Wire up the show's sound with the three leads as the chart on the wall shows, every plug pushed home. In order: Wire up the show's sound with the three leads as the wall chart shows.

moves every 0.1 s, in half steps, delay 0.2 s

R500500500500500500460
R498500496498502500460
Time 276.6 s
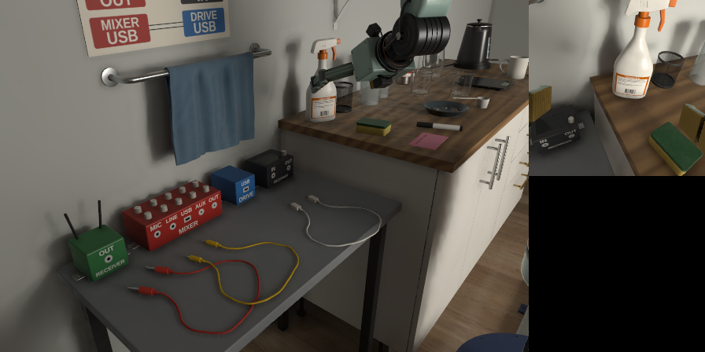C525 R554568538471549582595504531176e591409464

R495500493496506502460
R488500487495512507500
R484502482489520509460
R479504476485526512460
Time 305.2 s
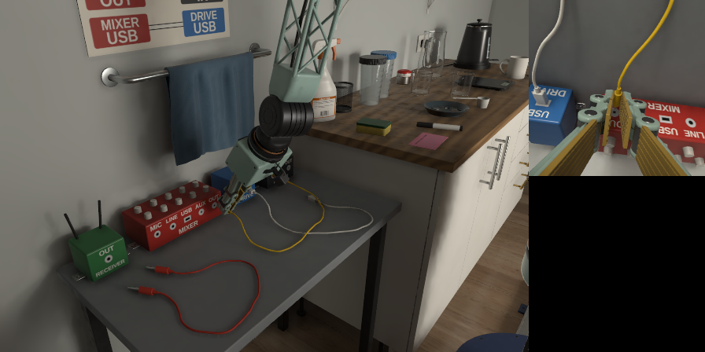C525 R472631483457581539433500426010e547450446

R493500505500502500500
R491502507
R491500507
R491500509
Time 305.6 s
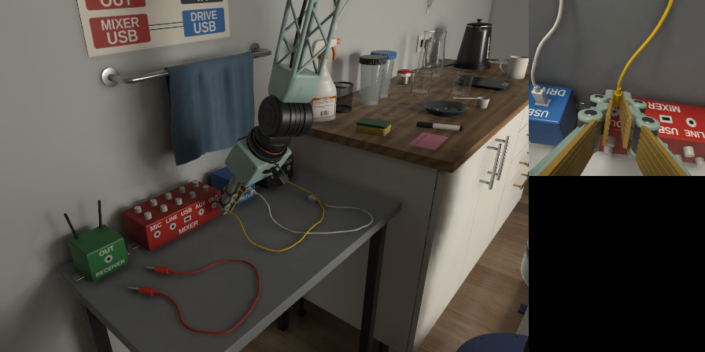C525 R471631484457581539432500426010e547451446

R491500507
R491500507
R493500507
R491498509
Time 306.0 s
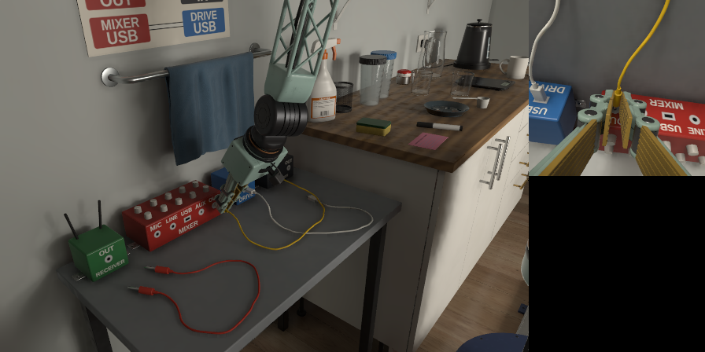C525 R470631485457581539432500427010e547452447

R489498509
R487498512
R487498510
R485500512
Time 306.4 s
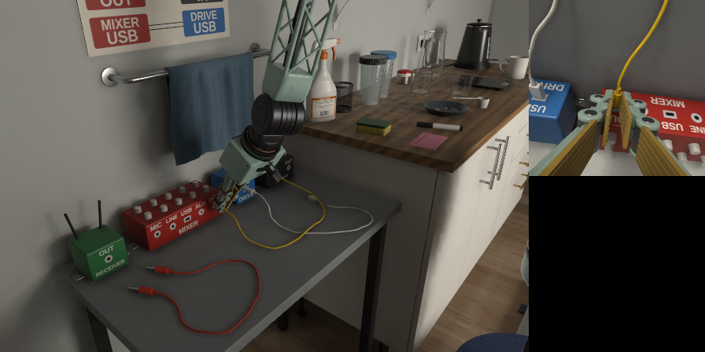C525 R469631486458582539432500426010e547452448

R483500514
hold
hold
R493500505
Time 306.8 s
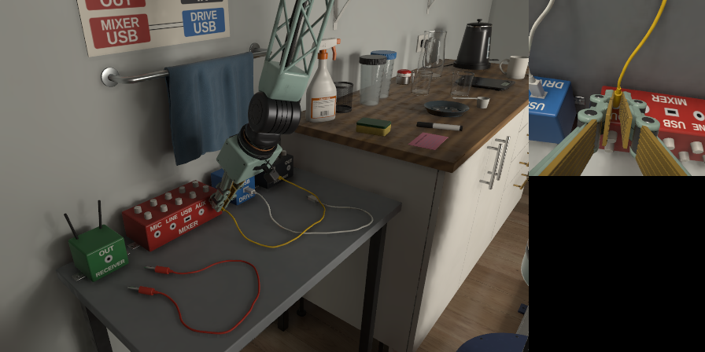C525 R467631487458582538432500426010e547452449

R496500502
R498498500
R502498498
R502498498502502500500
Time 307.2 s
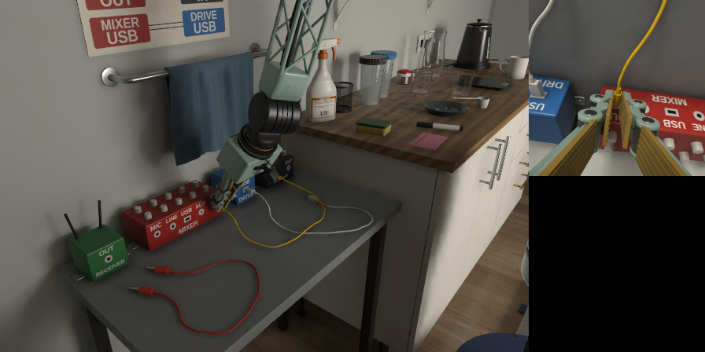C525 R468631487457582539432500426010e546452449

hold
R502500500
hold
R502500500500500500519
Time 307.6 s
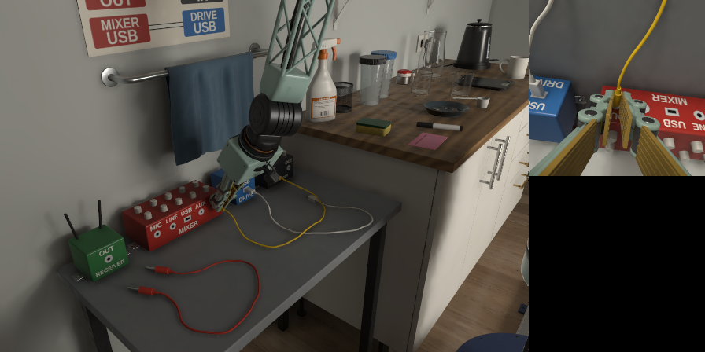C525 R468631487457581540432500427010e546452448

hold
hold
hold
R500498498
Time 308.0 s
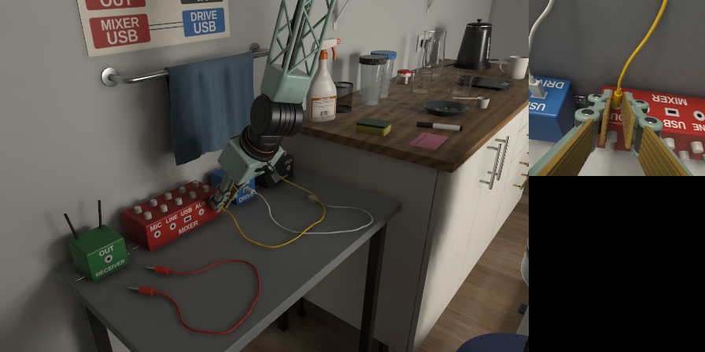C525 R468631487457581540432500427029e546452448

R502488496
R507478495
R524462495
R540458499500502498500
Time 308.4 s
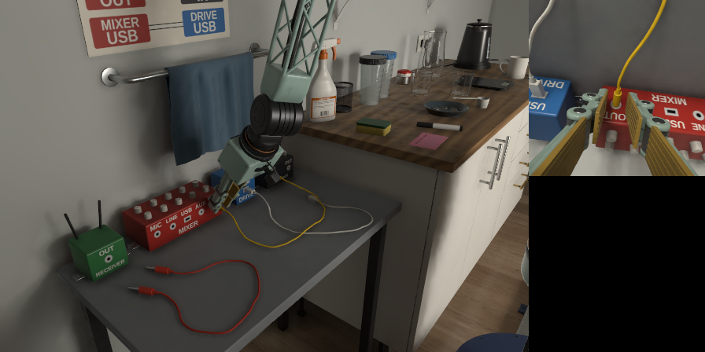C525 R468630487457581540432500427029e547450448

R566468513498504498500
R586490526498506498500
R601504537498508498500
R603508538500508496500
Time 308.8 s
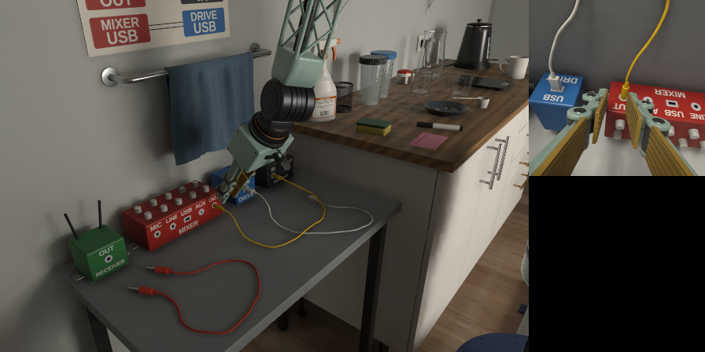C525 R478622488458581540431500428029e554442449

R603510540500510496500
R603510540500510496500
R603508540500510496500
R601508541500508496500
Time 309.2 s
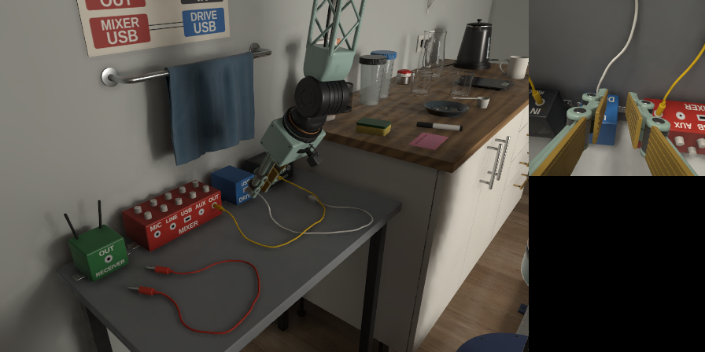C525 R502624496460582541427499432029e557439457

R603510540500510496500
R603510538500510496500
R593508536500508496500
R580508533500508496500
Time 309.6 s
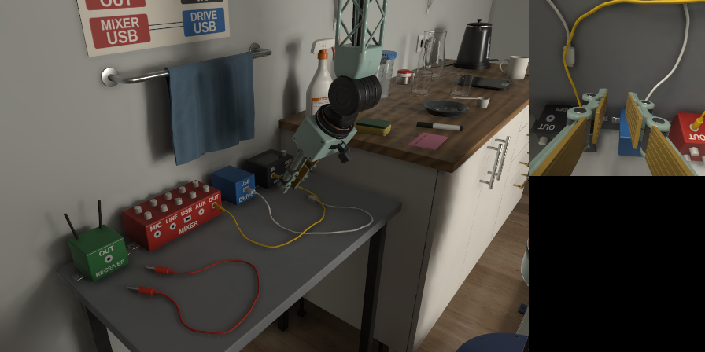C525 R520625503463583542424499435029e561438466

R559506523
R538504514500504496500
R517502508
hold
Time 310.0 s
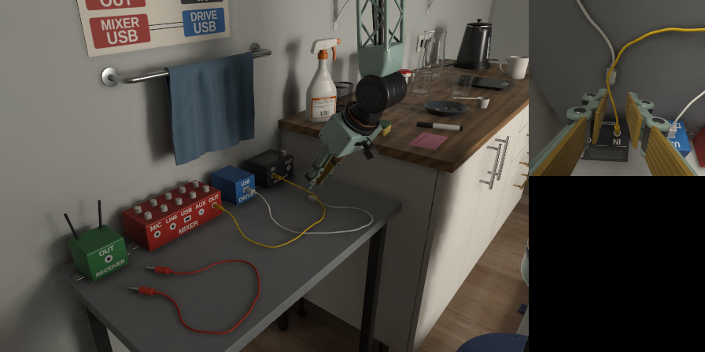C525 R535626509465583543422499438029e563438474

hold
hold
R501502512
R501506528
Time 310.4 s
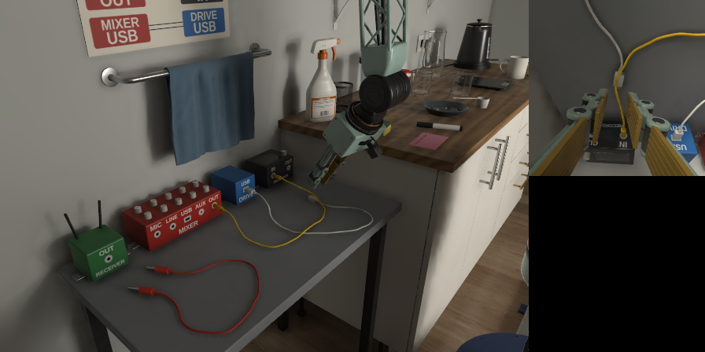C525 R536626509466584543421500439029e563438474

R504512550500502500500
R503518564
R503526562500502500500
R504534548
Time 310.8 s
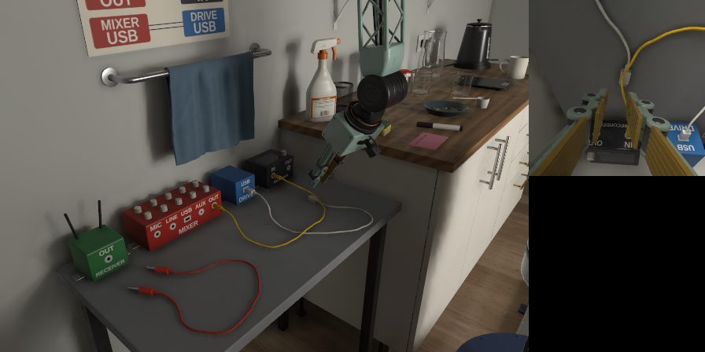C525 R536628516467584544420500439029e564440482

R503536524
R499532506
R491518491
R482508484
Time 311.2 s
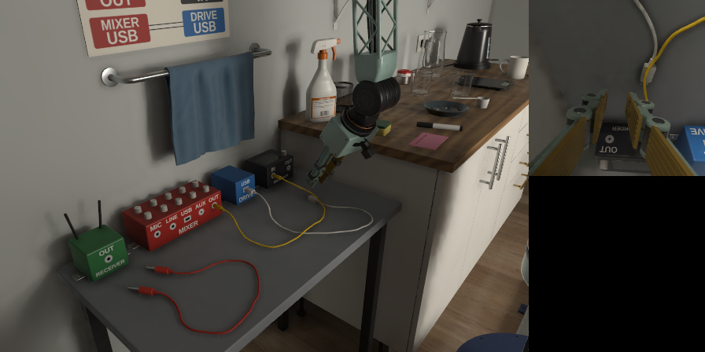C525 R537635525467584543420500440029e562447489

R476502481
R474500481
R472498481
R476500481
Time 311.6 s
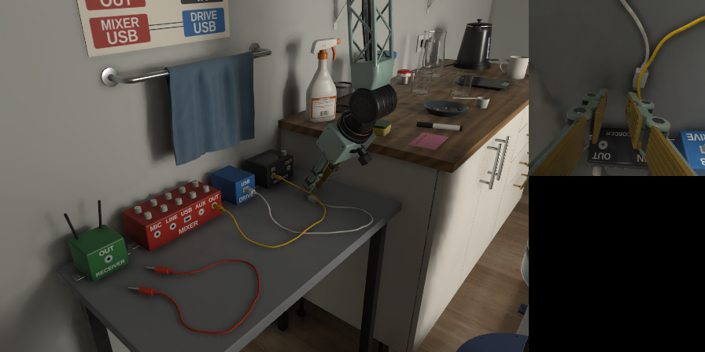C525 R533637522467584544420500440029e559448485

R488508483
R502516486
R510514483
R516510480
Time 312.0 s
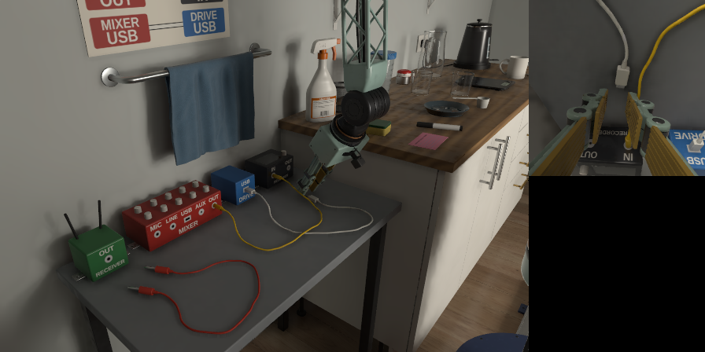C525 R529638518467584544420500440030e557449481

R518504478
R518502478
R516500478
R516500480
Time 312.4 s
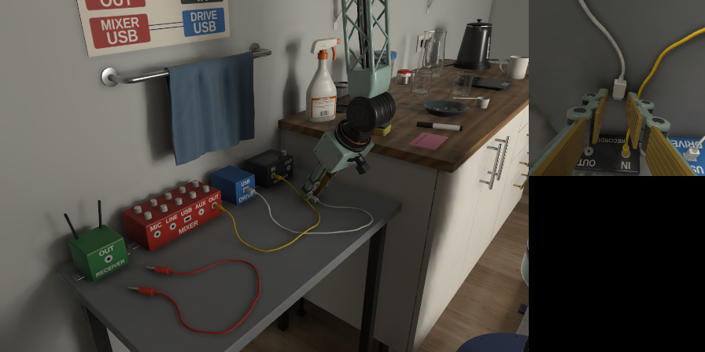C525 R533639513467583544420500440029e555451479

R511500487
hold
R500502500
hold
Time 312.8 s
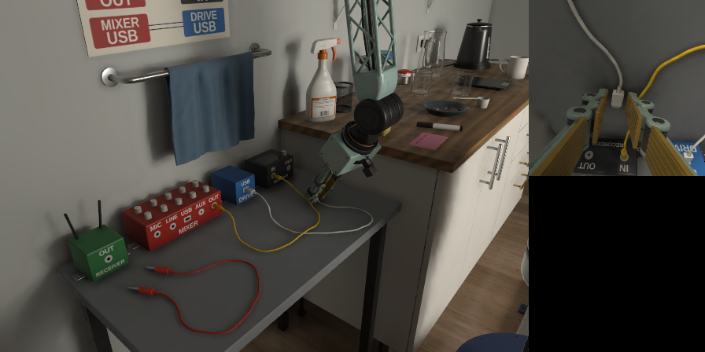C525 R535639511467583544420500440030e554451477

R500500500500500498471
hold
R500500500500500500500
hold
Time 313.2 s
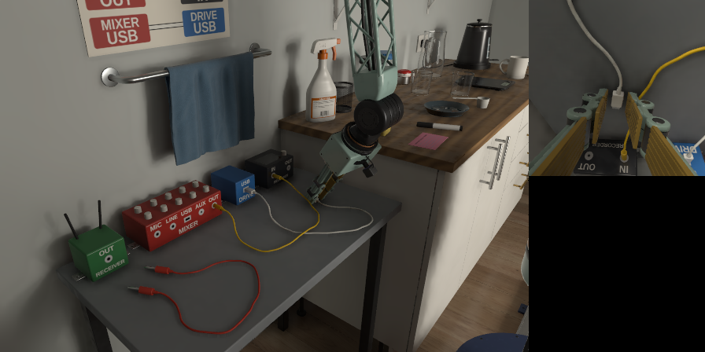C525 R535639511467584544420500440029e554451477

hold
hold
hold
hold
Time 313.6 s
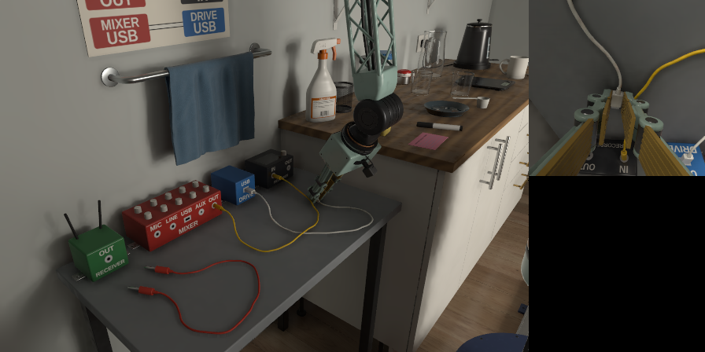C525 R535639511467584544420500440016e554451477

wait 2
R496488498
R491474495
R485456492500498500500
R479444488500496500500
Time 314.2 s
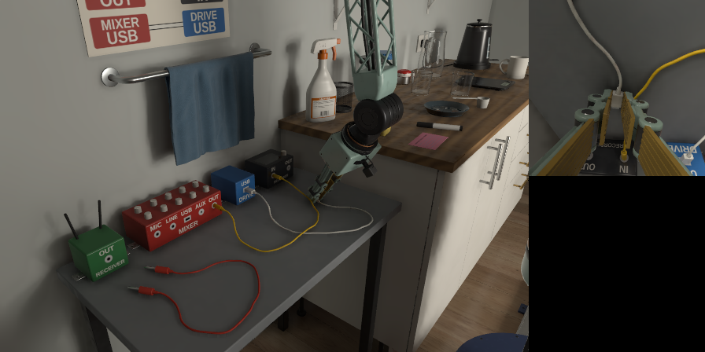C525 R534637510467584544420500440015e555448476

R467442480500496498500
R452448471500496500500
R431468458500496500500
R415484447500494500500
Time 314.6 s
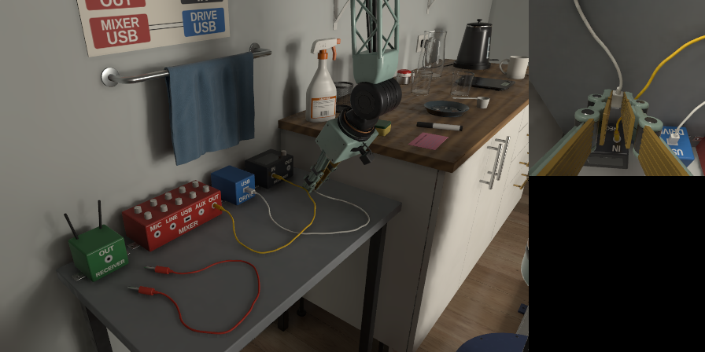C525 R528626506466584543422500438015e561437469

R407496440500494500500
R404498439500494502500
R405498441500494504500
R407498440500492502500
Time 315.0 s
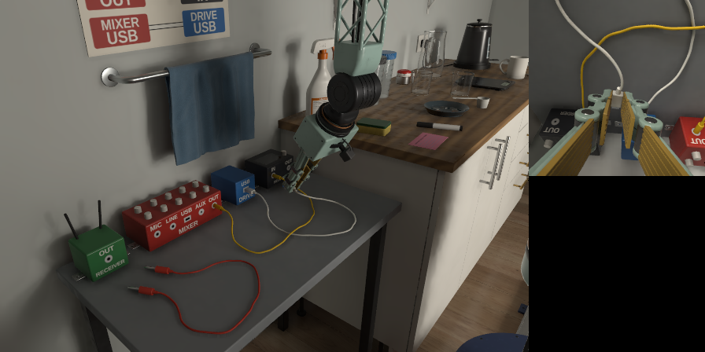C525 R512624496466584542424501436015e558437455

R407498440498492502500
R405498441498492502500
R405498441498492502500
R405496441498492502500
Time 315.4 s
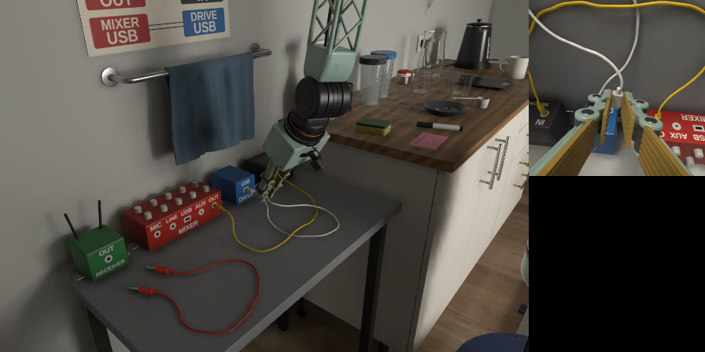C525 R493624484464584541426502433015e554440444

R405496441498492504500
R407500442
R416518449500494504500
R427532458500492504500
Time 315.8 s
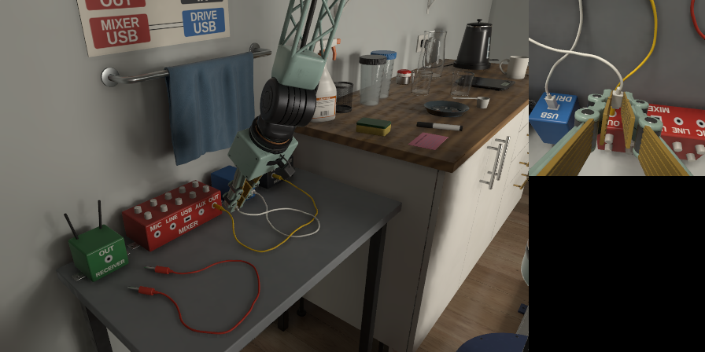C525 R473624471463584539429501430015e550445436

R443538480
R458526501
R469512514
R478506519
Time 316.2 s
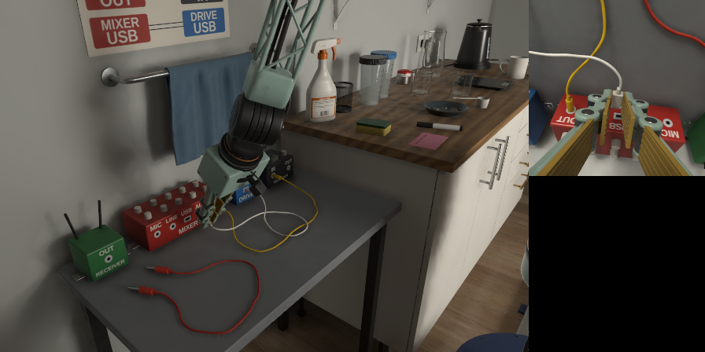C525 R459630465461583539431501428015e544454432

R487500514
hold
hold
R502500500500500500500
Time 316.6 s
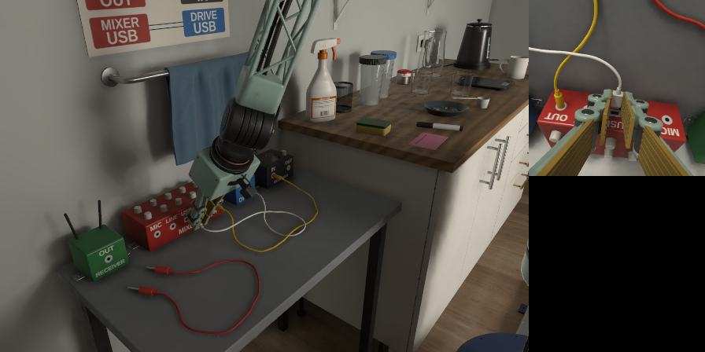C525 R456631467460584538432500427015e543455434

hold
hold
hold
R496498502
R493498507
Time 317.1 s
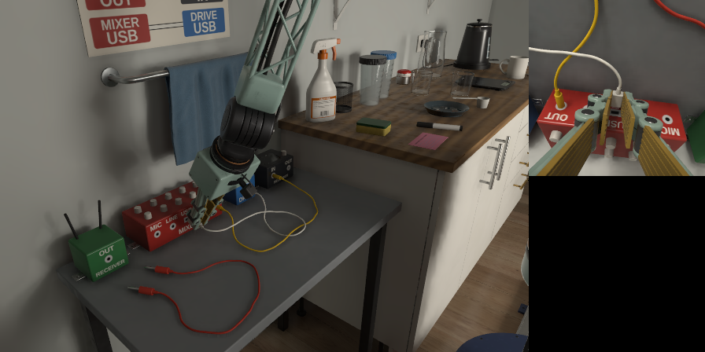C525 R456631467460583538432500427015e543455434

R491498509
R491500507
R491498507
R491500507
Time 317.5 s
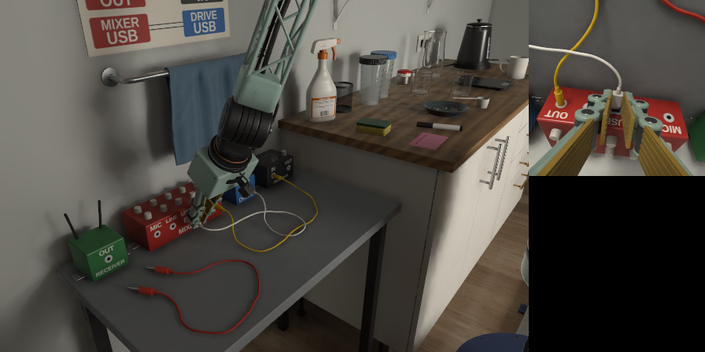C525 R454631468460584538431500427015e543456435

R491500507
R491500509
R489500509
R487500512
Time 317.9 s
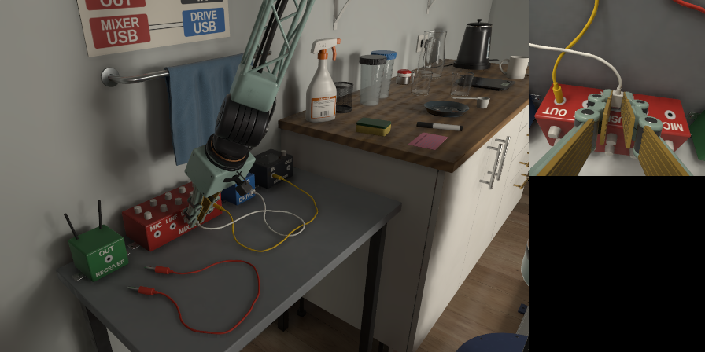C525 R453631469460584537432500427015e543456436

R485500514
R483500514
R489500511
R489500509
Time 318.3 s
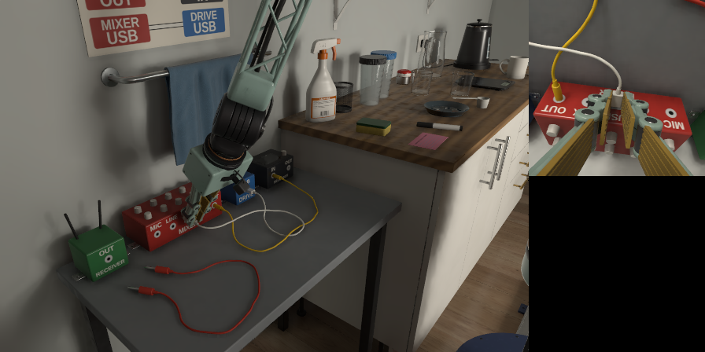C525 R452631470461584537432500427015e543457437

R493500507
R494500503
R498500500
R502500500
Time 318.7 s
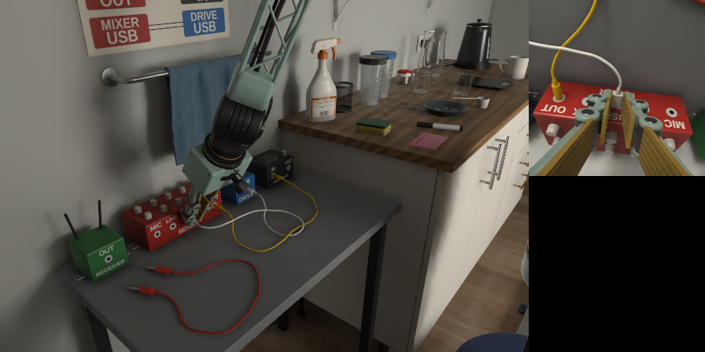C525 R452631470461584537432500427015e543456437

R502498500
hold
hold
R500500500500500502500
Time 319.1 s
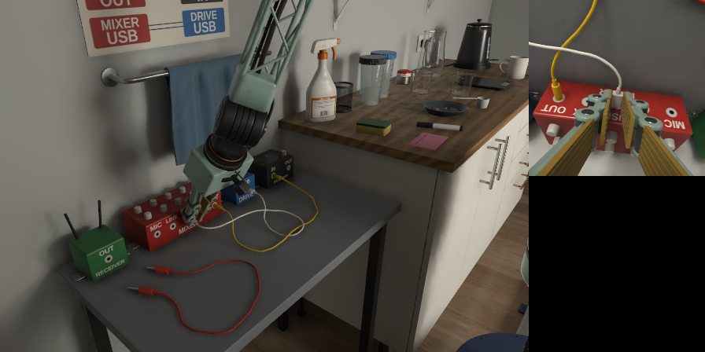C525 R452631470460584537432500427015e543456437

hold
hold
hold
hold
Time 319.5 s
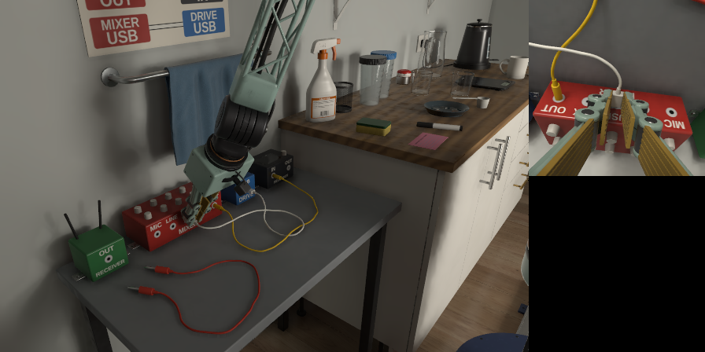C525 R452631470461584537431500427015e543456437

hold
hold
R500500500500498502513
hold
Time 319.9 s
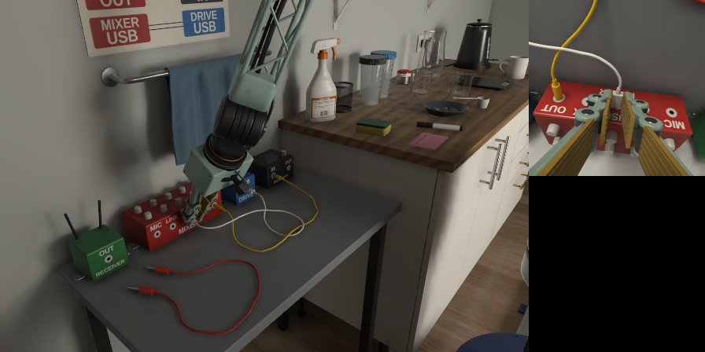C525 R452631470461584537431501427015e543457437

hold
hold
hold
R504492498
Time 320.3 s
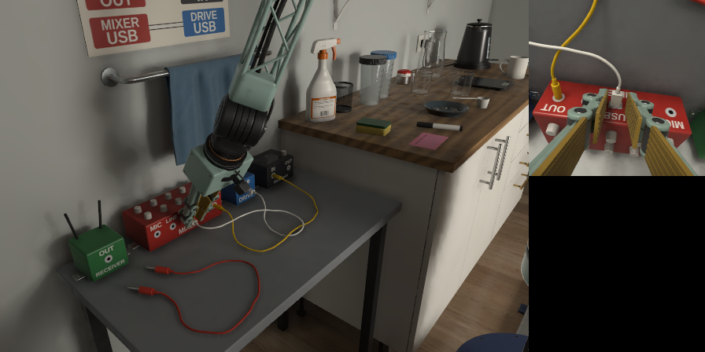C525 R452631470460584537432500427029e543456437

R507480493
R508464479500498500500
R506458463500492500500
R495470440502482500500
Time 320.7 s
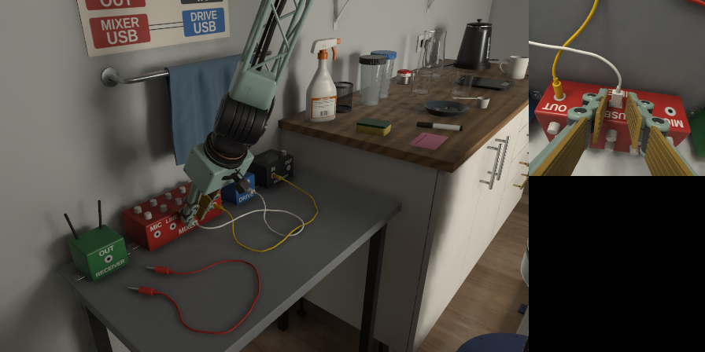C525 R453628469460584537432500427029e545453436

R481490422502470502500
R471510407502464502500
R468516401500460502500
R469514405500460504500
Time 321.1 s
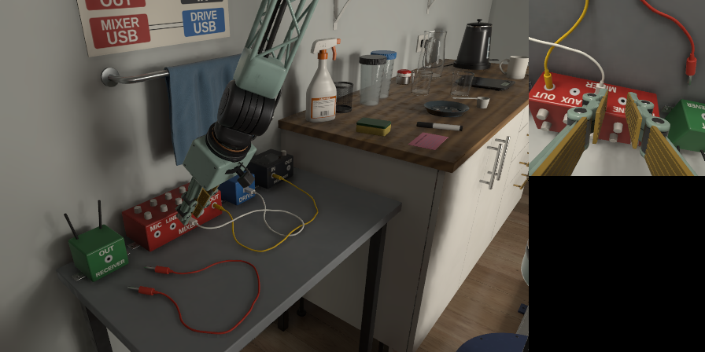C525 R451623456454583532444501417029e547450429

R470514413498464504500
R476508430498472504500
R483504454498480502500
R489502477496488502500
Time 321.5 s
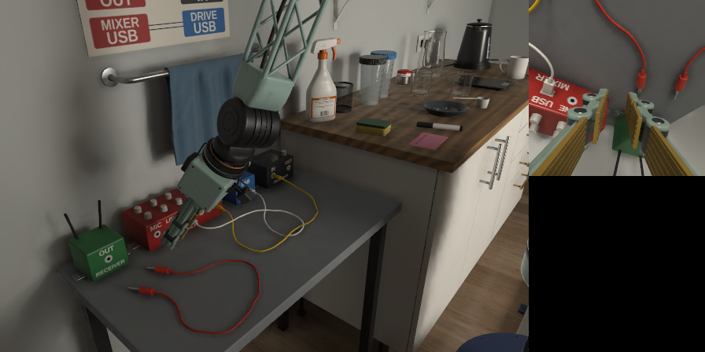C525 R445626436445582520468502405029e545453423

R493500491496494500500
hold
hold
hold
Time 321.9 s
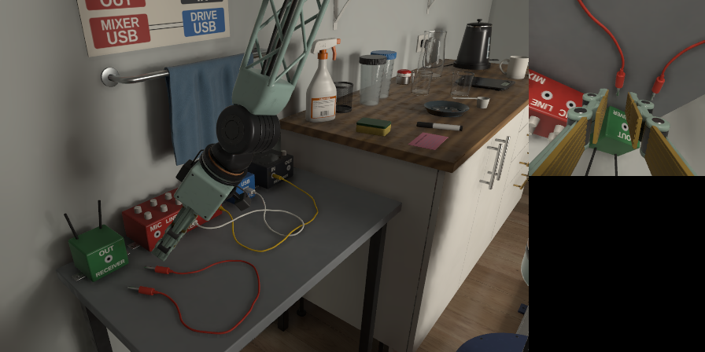C525 R443627433444582516473501404029e545453423

hold
hold
R498500502
hold
